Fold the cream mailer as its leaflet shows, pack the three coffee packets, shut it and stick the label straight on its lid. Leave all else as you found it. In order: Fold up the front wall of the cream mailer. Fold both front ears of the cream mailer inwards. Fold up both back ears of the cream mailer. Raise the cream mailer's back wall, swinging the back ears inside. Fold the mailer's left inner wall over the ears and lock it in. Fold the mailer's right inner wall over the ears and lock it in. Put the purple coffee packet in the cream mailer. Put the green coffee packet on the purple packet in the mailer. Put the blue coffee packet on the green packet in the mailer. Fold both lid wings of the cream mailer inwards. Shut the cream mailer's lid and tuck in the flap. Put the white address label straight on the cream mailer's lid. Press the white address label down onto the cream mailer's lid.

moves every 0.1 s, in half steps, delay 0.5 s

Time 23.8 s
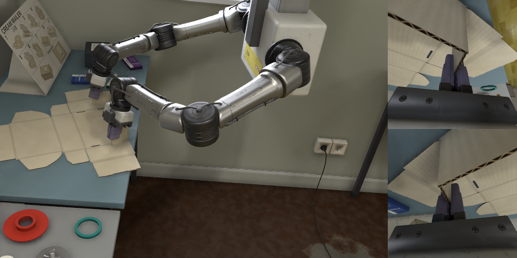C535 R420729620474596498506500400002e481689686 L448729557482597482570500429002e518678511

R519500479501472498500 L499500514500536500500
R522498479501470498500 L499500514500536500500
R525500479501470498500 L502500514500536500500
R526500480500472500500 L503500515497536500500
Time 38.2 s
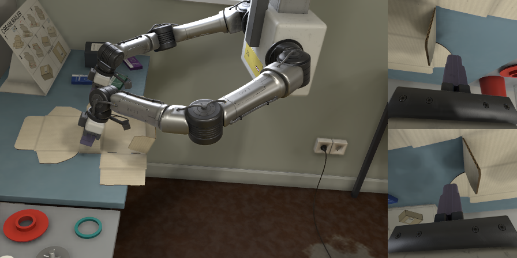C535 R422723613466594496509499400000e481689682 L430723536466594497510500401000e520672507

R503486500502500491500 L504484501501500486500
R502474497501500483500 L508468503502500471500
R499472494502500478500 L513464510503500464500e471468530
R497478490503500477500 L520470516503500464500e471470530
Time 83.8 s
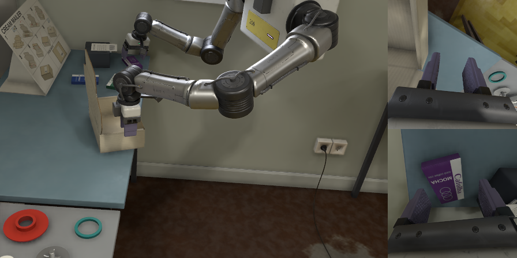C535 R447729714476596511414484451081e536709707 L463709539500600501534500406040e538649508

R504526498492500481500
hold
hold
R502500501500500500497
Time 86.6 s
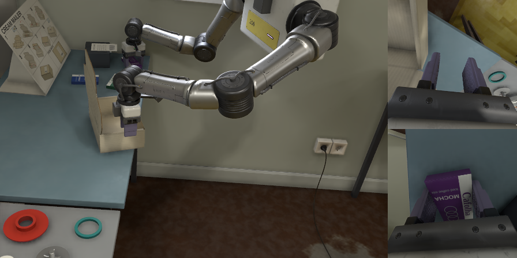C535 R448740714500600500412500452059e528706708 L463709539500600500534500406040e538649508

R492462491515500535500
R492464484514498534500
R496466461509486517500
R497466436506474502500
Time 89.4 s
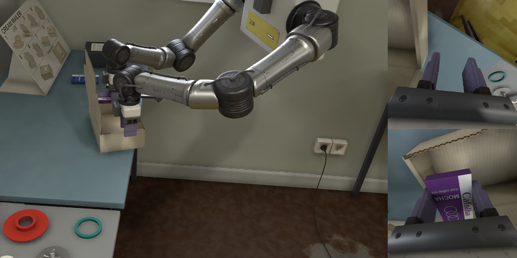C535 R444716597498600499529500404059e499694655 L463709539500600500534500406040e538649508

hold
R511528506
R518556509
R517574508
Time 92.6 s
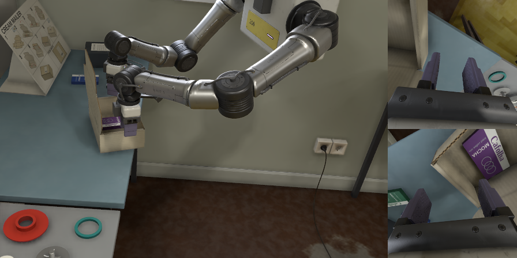C535 R443714614498600498479497402081e502698663 L463709539500600501534500406040e538649508

R493504548497536500500e510508523
R493504548497536500500
R493508548500538500500
R493510548500538500500
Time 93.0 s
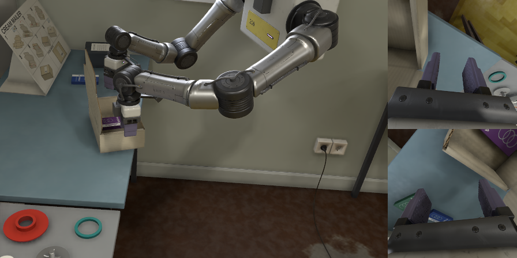C535 R441714625496600497452496412081e503699671 L463709539500600501534500406040e538649508

R494510546499536502500
R493510548499536502500
R494512549499538502500
R494510546499538502500
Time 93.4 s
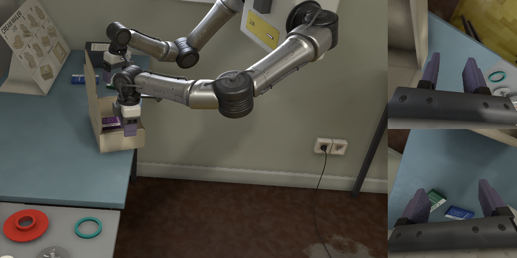C535 R439715635495600497429494429081e505701676 L463709539500600501534500406040e538649508

R494510546500538500500
R493510548500536500500
R494510549499536502500
R494512549499538502500
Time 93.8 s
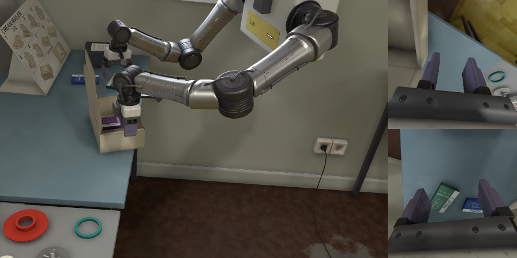C535 R438717646493600497412493452081e508703679 L463709539500600501534500406040e538649508

R495512547499538502500
R495512545499536502500
R493518541498534499500e507504508
R495526535500530497500
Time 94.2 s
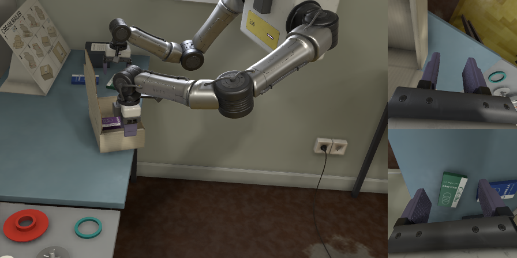C535 R436719656492600498403492479081e511705680 L463709539500600500534500406040e538649508

R497532523500518497500
R501536508501506496500
R502524501
hold
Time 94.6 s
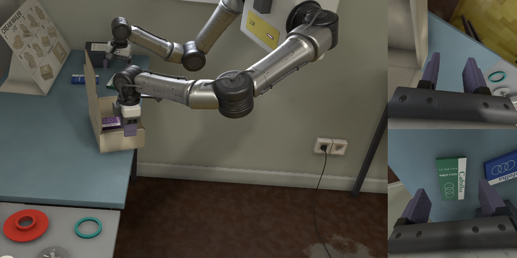C535 R435722667491600499401491507081e514706681 L463709539500600500534500406040e538649508

hold
hold
R500524500498500496500
R500548503499500492500
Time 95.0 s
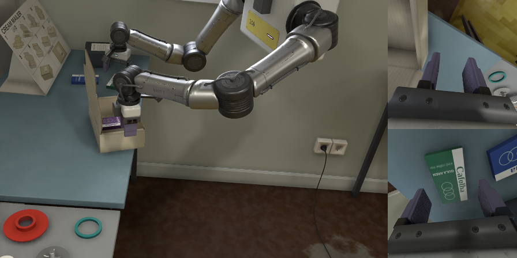C535 R435729671494600500402494518081e515707682 L463709539500600500534500406040e538649508

R500552503499500492500
R499538502499500494500
R499520502
R500506500
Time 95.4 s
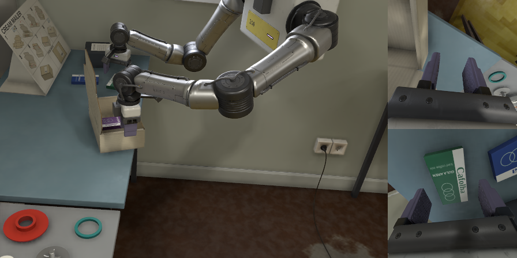C535 R435730671494600500402494518081e515707682 L463709539500600500534500406040e538649508

hold
R500500500500500500497
hold
hold
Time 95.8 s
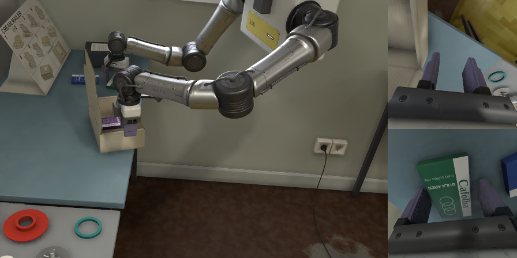C535 R435740671500600500402500518081e515707681 L463709539500600500534500406040e538649508

R500500500500500500496
hold
R500500500500500500497
hold
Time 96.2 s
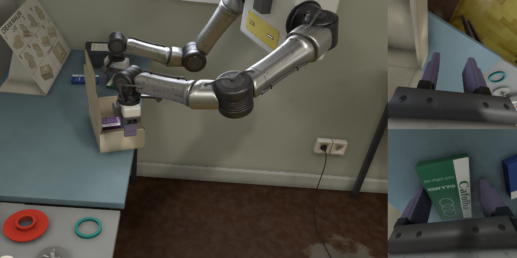C535 R435740671500600500402500518081e515707681 L463709539500600500534500406040e538649508

R500500500500500500497
hold
R500500500500500500497
hold
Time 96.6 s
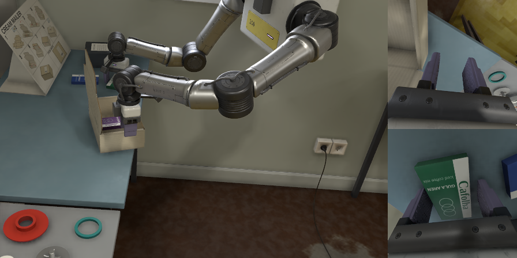C535 R435740671500600500402500518074e515707681 L463709539500600500534500406040e538649508

R500500500500500500497
hold
R500500500500500500497
hold
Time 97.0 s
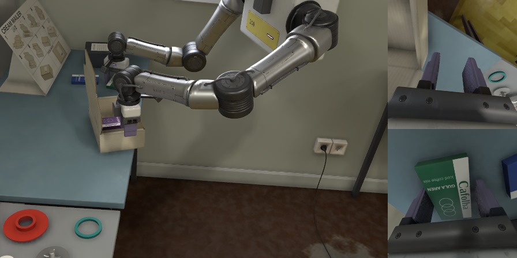C535 R435740671500600500402500518068e515707681 L463709539500600500534500406040e538649508

R500500500500500500497
hold
R500500500500500500497
hold
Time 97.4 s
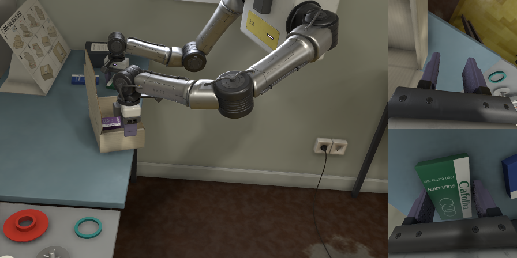C535 R435740671500600500402500518062e515707681 L463709539500600500534500406040e538649508

hold
R500494500
R497468498500500513500
R494440495500498528500
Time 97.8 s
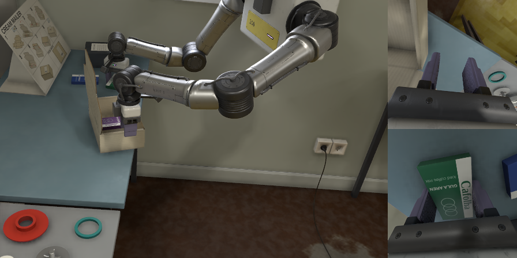C535 R435740671500600500402500518059e515707681 L463709539500600500534500406040e538649508

R497434485499494530500e524508509
R500442474500488526500
R499458469502478514500
R502472466503468502500
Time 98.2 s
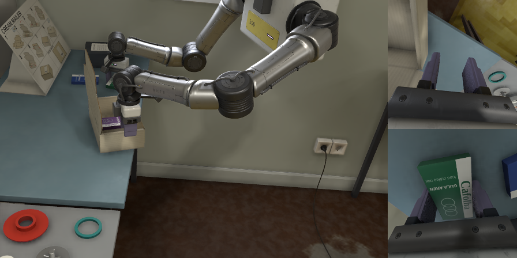C535 R435739671499600500402499518058e515707681 L463709539500600500534500406040e538649508

R503480461504464498500
R506482457504462498500
R507486452505462497500
R509488451504462495500
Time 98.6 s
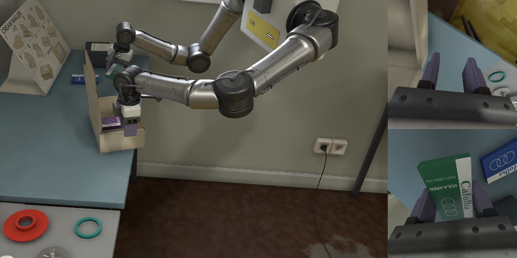C535 R434726667479598499403479511058e519708683 L464709540500600501534500406040e538649508

R506488451502464497500
R506488451504462498500
R507490452504462498500
R507488452504464498500
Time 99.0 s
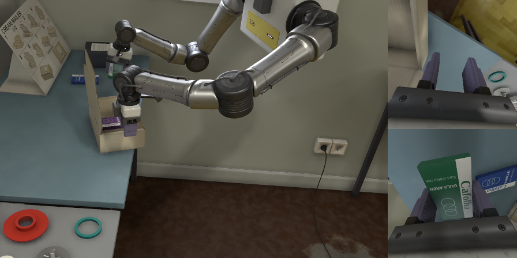C535 R436721657481598496404480480058e516707683 L464709539500600500534500406040e538649508

R506488451504464498500
R506490451504462495500e475488493
R506492451504462495500e475486493
R506492451504464498500
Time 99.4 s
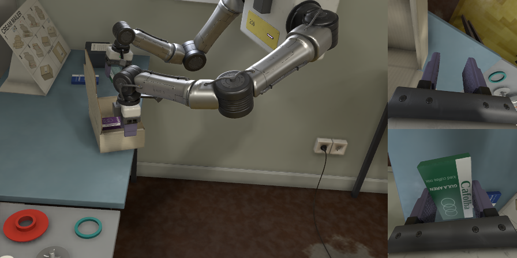C535 R437719648484599495412483456058e513706681 L463709539500600500534500406040e538649508

R507492449504464498500
R507494449502462497500
R506494451502462497500
R505496453504462498500
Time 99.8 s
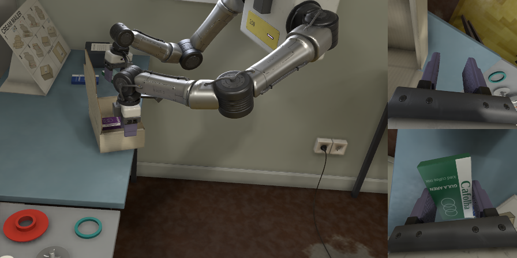C535 R439717636488599494429487430058e508703679 L463709539500600500534500406040e538649508

R503498451504464498500
R504498450504464498500
R504498450504462498500
R504498450504462498500
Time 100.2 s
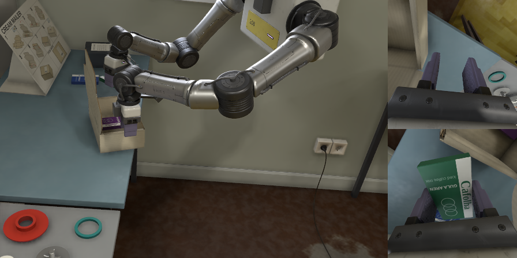C535 R440716626491599494449490415058e504700676 L463709539500600500534500406040e538649508

R504498450502464497500
R504500450502464497500
R503500451504462498500
R503498451504462498500
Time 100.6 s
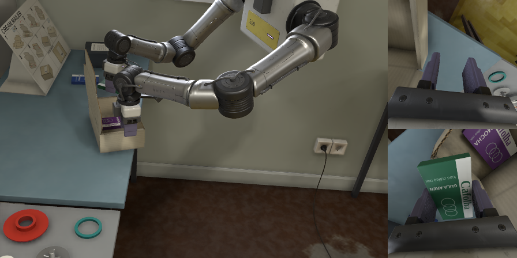C535 R441715615494600495475494404058e500697671 L463709539500600500534500406040e538649508

R505500453504464498500
R505502453504464498500
R504516463504472498500
R502528476501482498500
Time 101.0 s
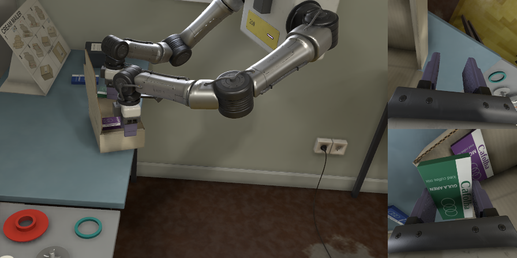C535 R442715604498600497502497400058e496693664 L463709539500600500534500406040e538649508

R502522488
R501508498500498500500
hold
hold
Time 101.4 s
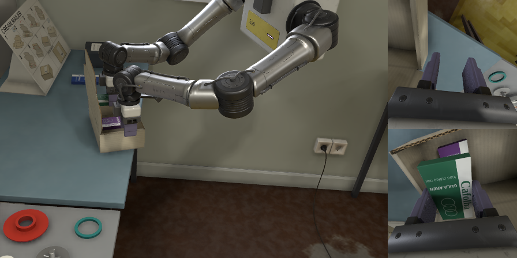C535 R443716594500600500530500404058e492688657 L463709539500600500534500406040e538649508

R498526499
R498552499
R503560500
R500550500
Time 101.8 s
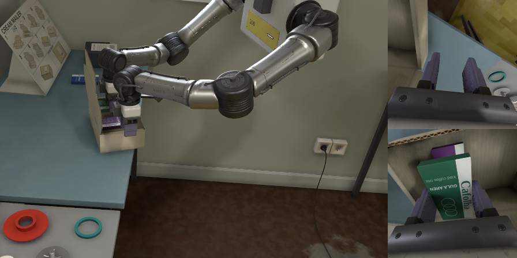C535 R443720592500600501535500406058e492688655 L463709539500600500534500406040e538649508

R498538499499500502500
R498526499499500502513
R500514500
hold
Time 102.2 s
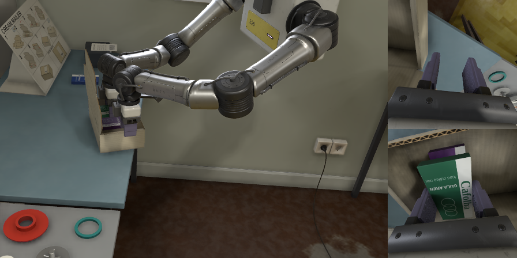C535 R443729592500600501535500406058e494689654 L463709539500600500534500406040e538649508

hold
hold
hold
R500464500
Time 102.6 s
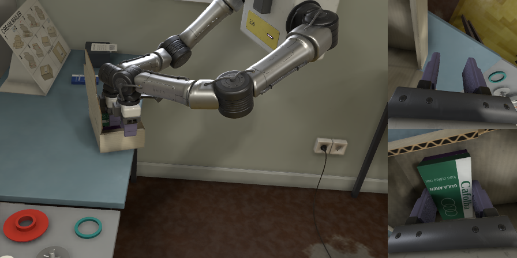C535 R443735592500600500535500406060e495690654 L463709539500600500534500406040e538649508

R500428503500500500508
R494410513
R489414530
R480440558500504500500
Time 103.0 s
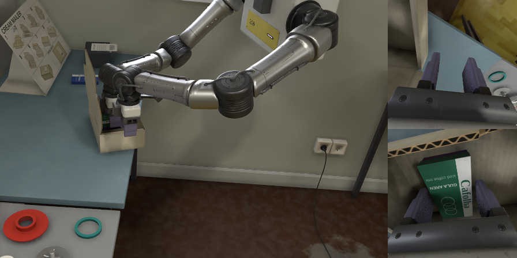C535 R443735592500600500535500406071e495690654 L463709539500600500534500406040e538649508

R474472584500506497500e485500564
R470494599501508498500e489504575
R469500600500508500500 Le498492499
R470500599500506500500
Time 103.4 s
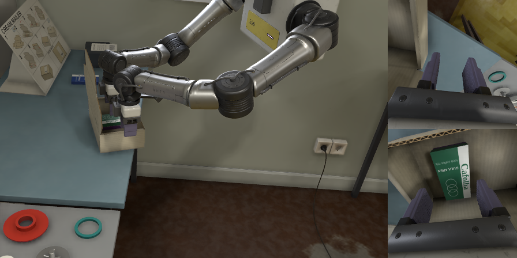C535 R442720594499600500535500406079e493689656 L463709539500600500534500406040e538649508

R468500598500506500500
R467502596501506498500
R464502597501506498500
R456506593500508500500
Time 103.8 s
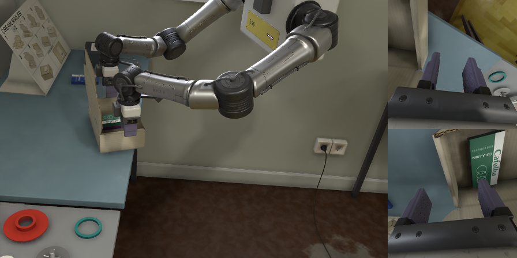C535 R436714612500600500530500405079e490688668 L463709540500600501534500406040e538649508

R449514587500508500500
R441520581500506500500
R436522577500506500500
R435520576502506501500
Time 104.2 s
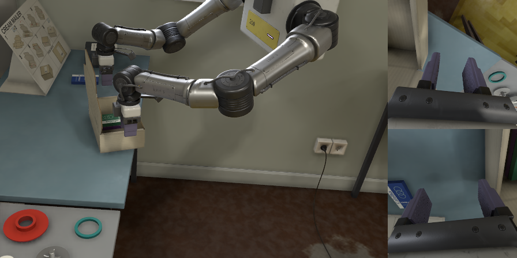C535 R428714636500600500525500403079e489687686 L463709540500600501534500406040e537648508

R436522574502506501500
R442530566500506503500
R452536554499506502500
R472540532500506500500
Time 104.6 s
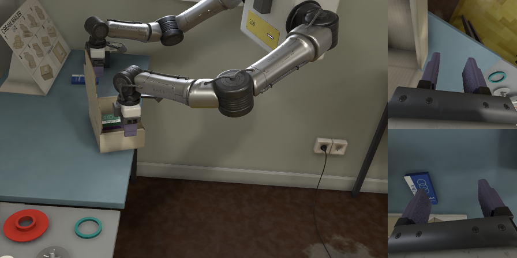C535 R418717652501600500521499402079e488684692 L464709539500600500534500406040e537648508

R490536510
R500524497
hold
hold
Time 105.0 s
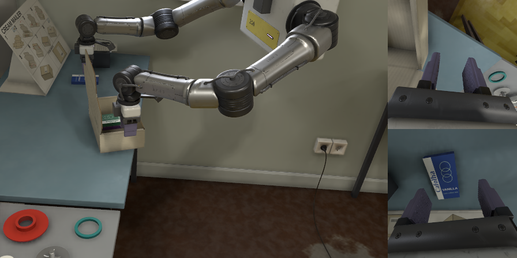C535 R405723667500600500516500401079e483678693 L463709540500600500534500406040e537648508

hold
R499524502
R499548502
R499550502502500501500
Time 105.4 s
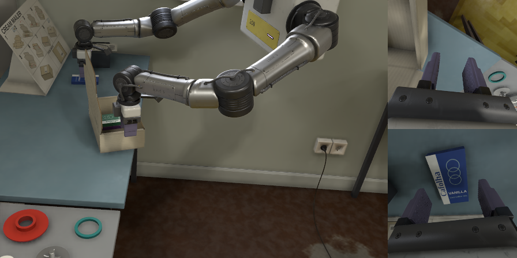C535 R402729670500600499514499401079e481676691 L464709539500600500534500406040e537648508

R498538499
R499522502
hold
R500500500
